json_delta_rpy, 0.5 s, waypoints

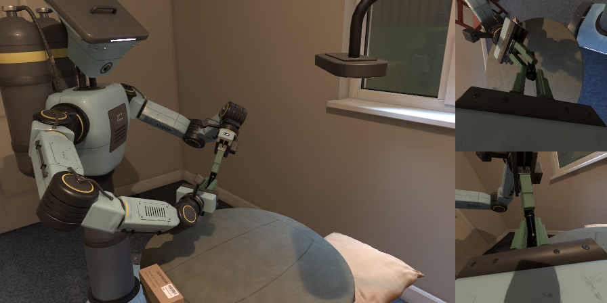R 417 -98 156, 22 97 6, 97 -21 -13, 17. L 427 -65 183, -24 -66 -72, -21 76 -62, 20. Camera 609 -1131 610, -12 94 -32, 99 12 -3

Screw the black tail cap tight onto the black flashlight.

{"right": {"position": {"x": -0.7, "y": 0.1, "z": 0.8}, "rotation": {"roll": 0.0, "pitch": 0.2, "yaw": 0.1}, "grip": 0.00}, "left": {"position": {"x": 0.3, "y": 0.7, "z": 0.8}, "rotation": {"roll": -2.3, "pitch": -30.7, "yaw": -31.4}, "grip": 0.28}}
